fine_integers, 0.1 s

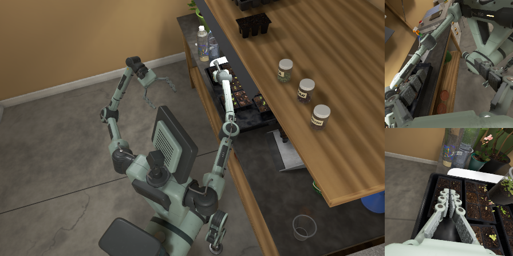R 875 155 128, 64 55 -53, 65 -76 0, 2. L 412 181 320, -24 -81 -54, -87 42 -25, 116. Camera -306 -531 1301, 49 40 -77, 50 -86 -12
87527,15482,12800,-23305,-8633,-12911,231,41217,18117,32023,10744,-20140,8959,11600

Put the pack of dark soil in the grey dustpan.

87479,15467,14140,-23298,-8637,-12918,0,41205,18115,32042,10742,-20140,8960,11600
